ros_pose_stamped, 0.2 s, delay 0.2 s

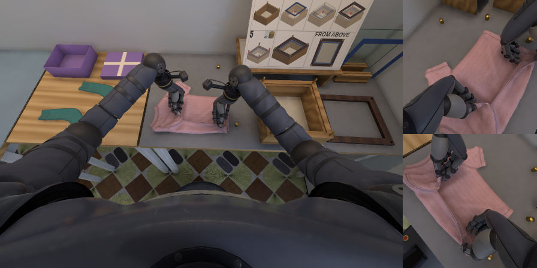R 428 -72 811, -64 4 -77, 75 26 -61, 27, tips 15 25 125, 21 68 126, 4 66 125, -12 66 122, -28 67 109. L 492 103 807, -57 5 -82, -72 44 53, 0, tips 14 -38 125, 22 -50 126, 5 -46 124, -12 -47 122, -28 -49 109. Base. Head 0 66. Camera 110 0 1409, 41 0 -91, 0 -100 0
right_pose: {position: {x: 0.4285, y: -0.0721, z: 0.8110}, orientation: {x: -0.576, y: -0.742, z: 0.191, w: 0.284}}
right_gripper: {position: 0.0266}
right_thumb: {thumb_x: 0.0151, thumb_y: 0.0254, thumb_z: 0.1245}
right_index: {index_x: 0.0211, index_y: 0.0676, index_z: 0.1259}
right_middle: {middle_x: 0.0040, middle_y: 0.0664, middle_z: 0.1253}
right_ring: {ring_x: -0.0125, ring_y: 0.0664, ring_z: 0.1217}
right_little: {little_x: -0.0280, little_y: 0.0672, little_z: 0.1094}
left_pose: {position: {x: 0.4920, y: 0.1034, z: 0.8069}, orientation: {x: 0.497, y: -0.814, z: -0.178, w: 0.242}}
left_gripper: {position: 0.0000}
left_thumb: {thumb_x: 0.0145, thumb_y: -0.0382, thumb_z: 0.1252}
left_index: {index_x: 0.0222, index_y: -0.0503, index_z: 0.1257}
left_middle: {middle_x: 0.0046, middle_y: -0.0455, middle_z: 0.1243}
left_ring: {ring_x: -0.0123, ring_y: -0.0472, ring_z: 0.1219}
left_little: {little_x: -0.0277, little_y: -0.0487, little_z: 0.1095}
base: {forward: 0.0000, left: 0.0000, turn_left: 0.000}
head: {pan: -0.001, tilt: 1.151}

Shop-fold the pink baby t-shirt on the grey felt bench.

right_pose: {position: {x: 0.4326, y: -0.0720, z: 0.8128}, orientation: {x: -0.576, y: -0.743, z: 0.191, w: 0.284}}
right_gripper: {position: 0.0262}
right_thumb: {thumb_x: 0.0152, thumb_y: 0.0263, thumb_z: 0.1244}
right_index: {index_x: 0.0212, index_y: 0.0678, index_z: 0.1259}
right_middle: {middle_x: 0.0040, middle_y: 0.0677, middle_z: 0.1254}
right_ring: {ring_x: -0.0122, ring_y: 0.0676, ring_z: 0.1220}
right_little: {little_x: -0.0273, little_y: 0.0703, little_z: 0.1087}
left_thumb: {thumb_x: 0.0166, thumb_y: -0.0563, thumb_z: 0.1183}
left_index: {index_x: 0.0200, index_y: -0.0384, index_z: 0.1207}
left_middle: {middle_x: 0.0043, middle_y: -0.0433, middle_z: 0.1230}
left_ring: {ring_x: -0.0123, ring_y: -0.0477, ring_z: 0.1219}
left_little: {little_x: -0.0276, little_y: -0.0487, little_z: 0.1095}
base: {forward: -0.0001, left: 0.0000, turn_left: 0.000}
head: {pan: 0.001, tilt: 1.150}
